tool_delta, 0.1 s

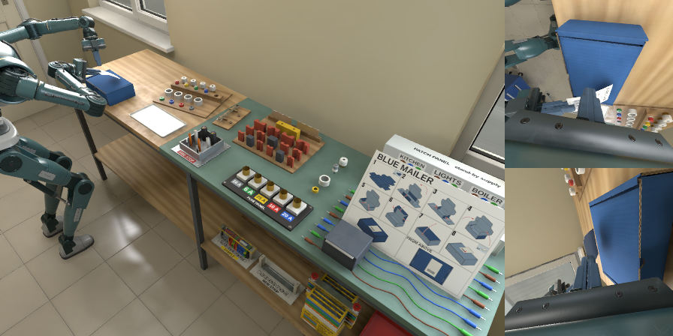R -787 839 1656, 62 38 69, -26 93 -27, 0. L -808 834 1741, 21 87 -45, 81 10 58, 0. Base. Camera 1810, 1 67 74, 100 -1 0

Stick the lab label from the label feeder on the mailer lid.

R500499501500500500501 L500500500 B500500500
